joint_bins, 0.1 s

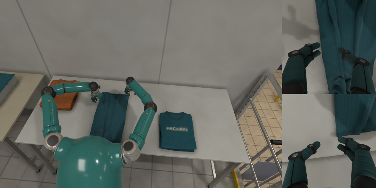R joints 116 49 -77 65 83 -78 -41, 712 -158 99, 32 -1 -95, 11 99 3, 45, tips 0 -32 145, 12 31 146, -12 31 147. L joints 135 57 -100 97 -79 71 -31, 565 101 117, 20 -1 -98, -12 -99 -1, 46, tips 0 32 146, 12 -31 147, -12 -31 146. Torso joints 377. Base. Camera -393 -305 1332, 67 4 -74, 10 -99 4

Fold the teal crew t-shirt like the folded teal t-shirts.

130 124 127 125 127 127 126 92 128 128 128 128 128 128 128 128 128 125 124 128 115 126 126 123 93 128 128 128 128 128 128 128 128 128 127 128 128 128
